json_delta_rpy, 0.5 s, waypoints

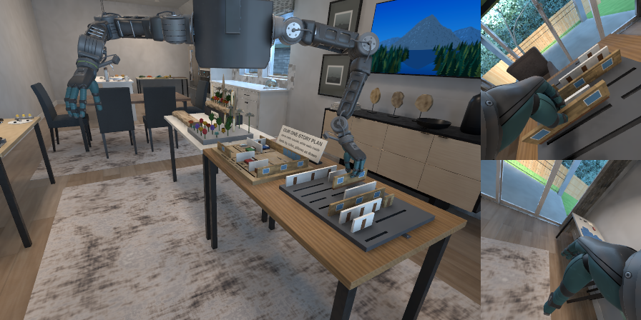R 391 -471 1207, 0 0 -100, 100 -1 0, 96, tips 15 -12 123, 21 106 124, 4 106 125, -13 107 122. L 261 521 922, 6 4 -100, -89 -44 -7, 3, tips 15 -37 125, 23 -56 125, 7 -55 126, -10 -40 60. Base. Camera 1227 17 1366, -93 2 -37, 1 100 2

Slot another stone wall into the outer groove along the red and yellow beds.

{"right": {"position": {"x": 0.0, "y": -0.1, "z": 0.0}}, "left": {"position": {"x": 20.1, "y": -90.9, "z": 51.4}, "rotation": {"roll": -0.3, "pitch": 0.0, "yaw": -7.6}, "grip": 0.00, "thumb": {"thumb_x": 1.6, "thumb_y": -17.4, "thumb_z": -6.2}, "index": {"index_x": -1.5, "index_y": 8.1, "index_z": -3.0}, "middle": {"middle_x": -2.0, "middle_y": 10.0, "middle_z": -5.0}, "ring": {"ring_x": 0.0, "ring_y": -1.4, "ring_z": -2.7}}, "base": {"forward": -0.1, "left": 0.1, "turn_left": 0.0}}
